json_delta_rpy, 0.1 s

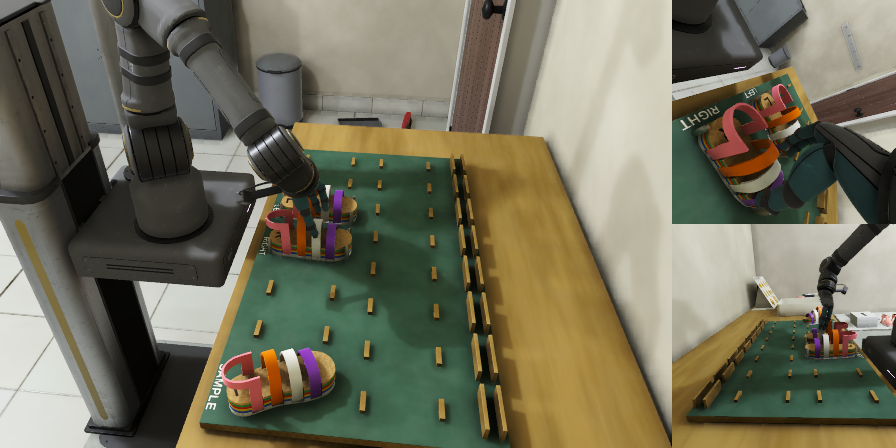R 344 -51 88, 28 -1 -96, 1 100 -1, 59, tips 13 3 104, 18 75 105, 3 75 105. Base. Camera 448 -791 650, -8 79 -61, 99 10 1

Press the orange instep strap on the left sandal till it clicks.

{"arm": {"position": {"x": -0.2, "y": 0.0, "z": 1.2}}}
